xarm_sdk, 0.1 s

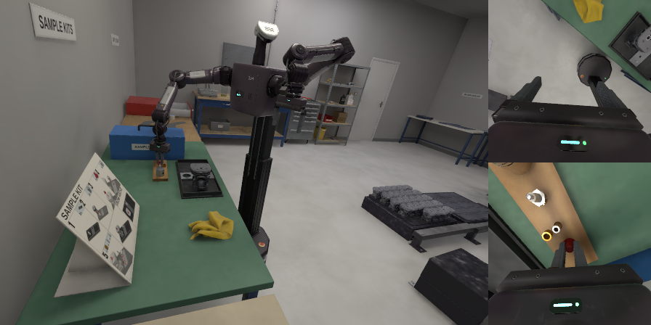R 477 -318 35, 0 0 -100, 60 -80 0, 15. L 333 419 445, 0 0 -100, 0 -100 0, 110. Base. Camera 1197 913 661, -72 -58 -38, -66 74 14
right.set_servo_cartesian([476.6, -318.3, 35.2, -179.9, 0.2, 37.0])
right.set_gripper_position(113)
left.set_servo_cartesian([332.8, 419.2, 445.5, 179.9, 0.1, 0.0])
left.set_gripper_position(850)
base.move(0.0, 0.0, 0.0)

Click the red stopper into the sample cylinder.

right.set_servo_cartesian([476.6, -318.2, 40.9, -180.0, 0.0, 36.2])
right.set_gripper_position(0)
left.set_servo_cartesian([332.6, 419.2, 445.5, 179.9, 0.1, 0.0])
base.move(0.0, -0.1, 0.0)
